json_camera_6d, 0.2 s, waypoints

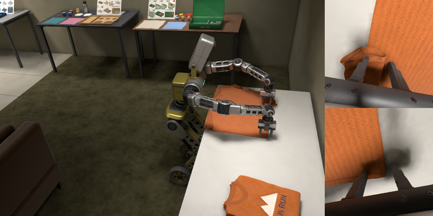R 710 190 1964, 9 82 57, 95 10 -30, 55. L 824 -37 2260, 9 82 57, -95 -10 30, 46. Base. Camera 2133, -9 -82 -57
{"right": {"position": [0.710, 0.190, 1.964], "rotation": [0.301, -0.569, 0.765, 0.949, 0.100, -0.299], "gripper": 0.055}, "left": {"position": [0.824, -0.037, 2.260], "rotation": [-0.302, 0.568, -0.765, -0.949, -0.103, 0.298], "gripper": 0.046}, "base": [0.000, 0.000, 0.000]}

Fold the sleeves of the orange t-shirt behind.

{"right": {"position": [0.710, 0.194, 1.966], "rotation": [0.301, -0.569, 0.765, 0.949, 0.100, -0.299], "gripper": 0.056}, "left": {"position": [0.824, -0.035, 2.262], "rotation": [-0.302, 0.568, -0.765, -0.949, -0.104, 0.298], "gripper": 0.046}, "base": [0.000, 0.000, 0.000]}
